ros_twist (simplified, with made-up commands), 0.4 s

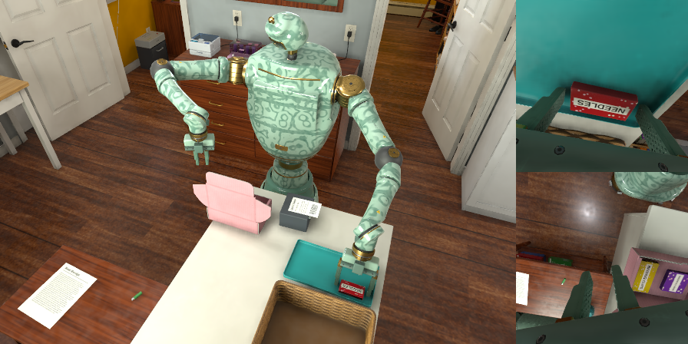R 425 -236 178, 0 -1 -100, -43 90 0, 27. L 640 437 22, 38 0 -92, -1 100 -1, 95. Base. Camera 1352 415 1088, -69 -30 -66, -40 92 -1

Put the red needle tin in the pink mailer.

right_twist: {linear: {x: 0.000, y: 0.000, z: 0.000}, angular: {x: 0.00, y: 0.00, z: 0.00}}
right_gripper: {position: 0.027}
left_twist: {linear: {x: 0.002, y: -0.001, z: -0.001}, angular: {x: -0.01, y: -0.02, z: 0.00}}
left_gripper: {position: 0.092}
cmd_vel: {linear: {x: 0.000, y: 0.000}, angular: {z: 0.000}}
